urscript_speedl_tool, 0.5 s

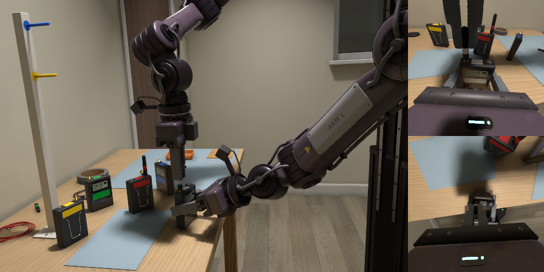R -68 238 713, -1 100 1, 27 0 96, 8. L -61 319 733, -84 35 41, 44 0 90, 64. Base. Camera 1145, -1 22 98, 100 6 0

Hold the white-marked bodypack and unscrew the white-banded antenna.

speedl(in_tool([0.000, 0.001, 0.000, 0.01, 0.00, -1.99]), a=5) # right
rq_move(255) # right
speedl(in_tool([0.000, 0.000, 0.000, 0.00, 0.00, 0.00]), a=5) # left
rq_move(129) # left
set_base([0.000, 0.000, 0.000])
